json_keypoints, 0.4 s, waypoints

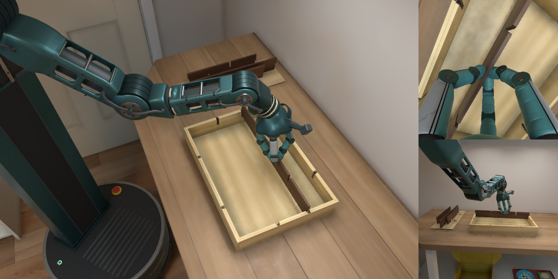R 643 227 82, 19 -18 -96, -65 -76 1, 0, tips 0 -13 152, 5 3 151, -5 3 150. Base. Camera 790 -342 846, -34 55 -76, 88 47 -6
{"arm": {"points": [619.7, 249.0, 197.6, 649.6, 234.7, 81.8, 636.6, 219.4, 82.1], "thumb": [0.0, -13.0, 152.1], "index": [5.3, 3.1, 151.2], "middle": [-5.1, 3.0, 150.2]}, "base": [0.0, 0.0, 0.000]}

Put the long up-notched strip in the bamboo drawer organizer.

{"arm": {"points": [620.0, 248.6, 168.9, 663.3, 250.0, 52.9, 623.6, 203.6, 53.6], "thumb": [0.0, 20.1, 128.6], "index": [-29.3, -16.7, 115.6], "middle": [28.8, -16.0, 116.3]}}
